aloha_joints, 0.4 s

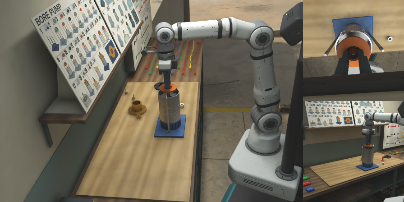R joints -33 4 85 0 91 -168, 424 240 228, 0 0 -100, 37 -93 0, 18. Torso joints 280. Base. Camera -178 1280 871, 48 -71 -51, -86 -51 -9
[-0.581, 0.072, 1.478, 0.001, 1.590, -2.937, 0.17, 0.280, 0.000, 0.000, 0.000]

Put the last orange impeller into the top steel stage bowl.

[-0.578, 0.072, 1.575, 0.007, 1.500, -2.941, 0.00, 0.280, 0.000, 0.000, 0.000]
